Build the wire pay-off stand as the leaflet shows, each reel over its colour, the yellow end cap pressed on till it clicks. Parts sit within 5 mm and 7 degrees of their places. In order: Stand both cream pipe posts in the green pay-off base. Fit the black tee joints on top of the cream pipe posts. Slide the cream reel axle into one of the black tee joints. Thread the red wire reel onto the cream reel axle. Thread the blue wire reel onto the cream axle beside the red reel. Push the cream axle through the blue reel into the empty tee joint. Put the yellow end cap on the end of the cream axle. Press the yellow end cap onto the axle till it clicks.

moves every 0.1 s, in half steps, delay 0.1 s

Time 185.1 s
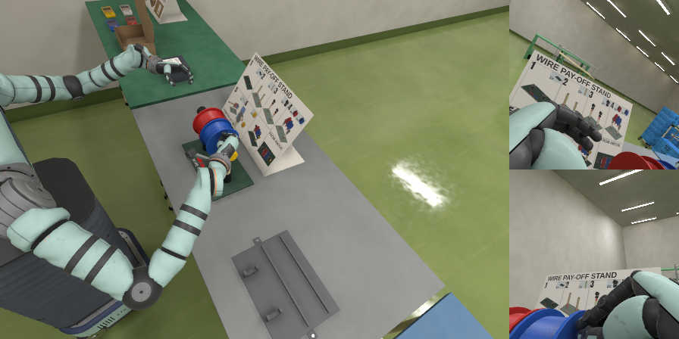C551 R490651403474544586578458545000t511534604i519540605m504541605e452664292 L449642458550518415414500449045t512490604i518432606m503432605e341667470

hold
hold
hold
hold
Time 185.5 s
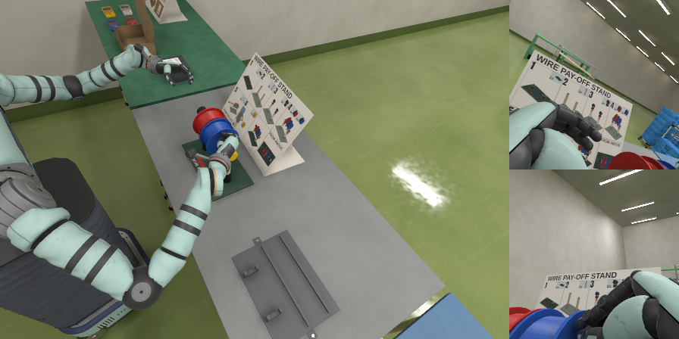C551 R490651403474544586578458545000t511534604i519540605m504541605e452664292 L449642458550518415414500449045t512490604i518432606m503432605e341667470

hold
hold
Ri500501500
hold
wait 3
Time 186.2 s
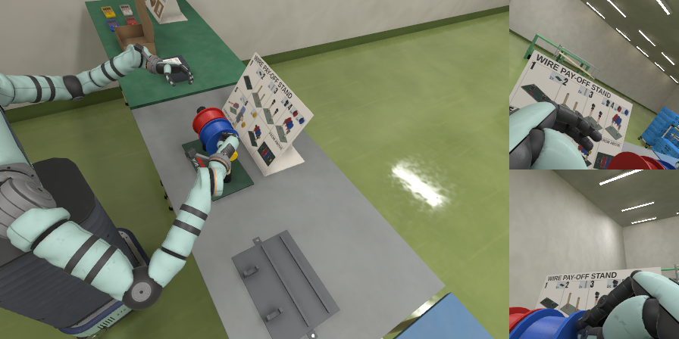C551 R490651403474544586578458545000t511534604i519540605m504541605e452664292 L449642458550518415414500449045t512490604i518432606m503432605e341667470

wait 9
Ri500501500
Rt501504499
hold
hold
hold
Rt500503499
hold
hold
hold
hold
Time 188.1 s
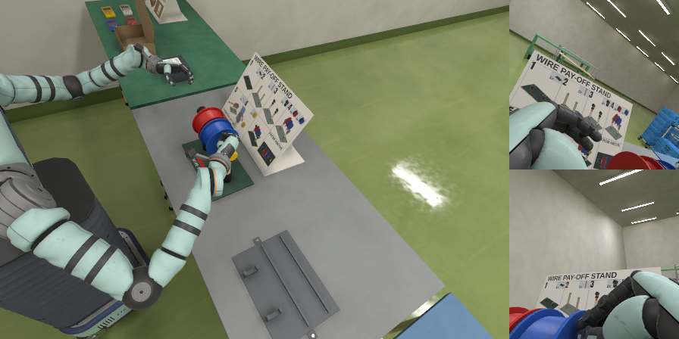C551 R490651403474544586578458545000t511534604i519540605m504541605e452664292 L449642458550518415414500449045t512490604i518432606m503432605e341667470

hold
hold
hold
hold
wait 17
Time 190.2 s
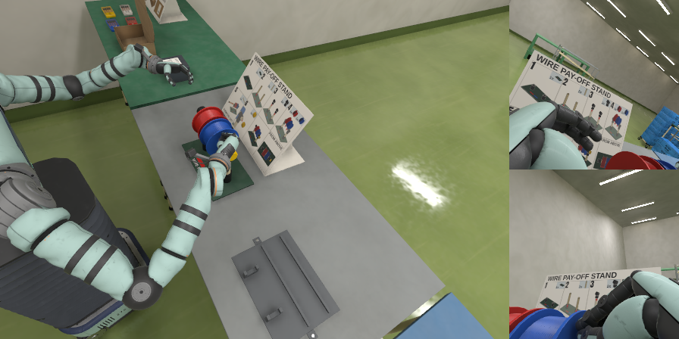C551 R490651403474544586578458545000t511534604i519540605m504541605e452664292 L449642458550518415414500449045t512490604i518432606m503432605e341667470

hold
hold
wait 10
R498494495
R504492488
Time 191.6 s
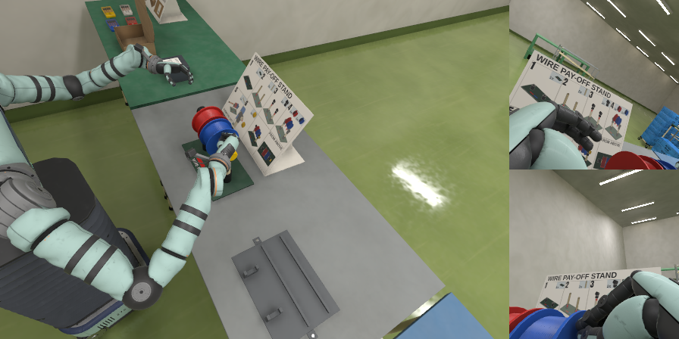C551 R491651403474544586578457545000t511534604i519540605m504541605e452663292 L449642458550518415414500449045t512490604i518432606m503432605e341667470

R509488478
R514484467
R520478456i500502500
R521476448m499500500
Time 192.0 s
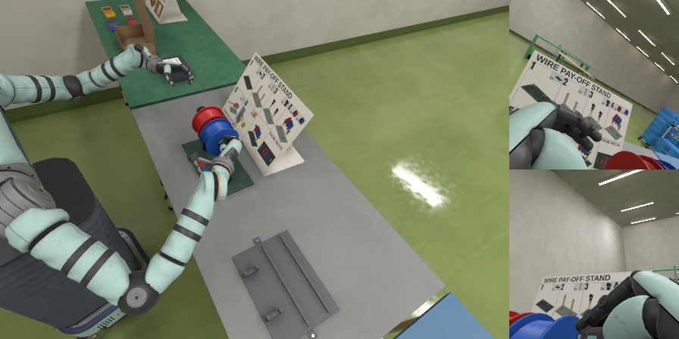C551 R494648396474544586578458545000t511534604i518540605m504541605e451661288 L449642458550518415414500449045t512490604i518432606m503432605e341667470

R520474438t500496500i501508502m499507501
R519474431t500484500i501520502m499518501
R516474428t500476500i501527501m500525500
R516474428t501479500
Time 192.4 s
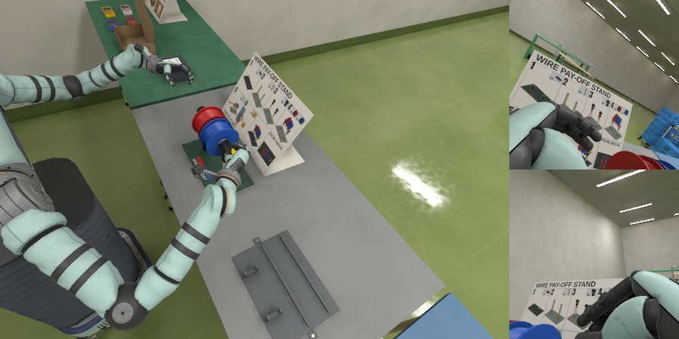C551 R499643381474544586578458545022t511521605i519556607m503556606e447660280 L449642458550518415414500449045t512490604i518432606m503432605e341667470

R515474434t501488499i499514498m501512499
R512478444
R507484459t500499500i499502499
R504488475
